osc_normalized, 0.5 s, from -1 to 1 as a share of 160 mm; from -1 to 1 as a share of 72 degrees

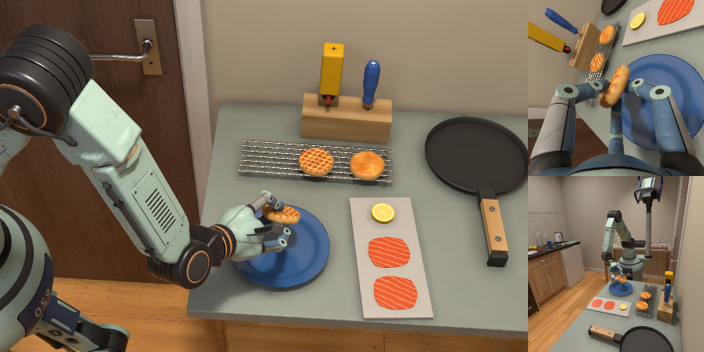R 488 133 96, 50 74 -46, -8 -49 -87, 20, tips 0 -20 145, 14 9 144, -15 9 145. Base. Camera 560 -564 1039, -9 64 -76, 99 14 0

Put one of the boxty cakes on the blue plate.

[0.022, -0.060, -0.236, 0.073, 0.093, -0.087, 0.77, 0.000, 0.000, 0.000, 0.000, 0.000, 0.000, 0.000, 0.000, 0.000, 0.000, 0.000, 0.000]
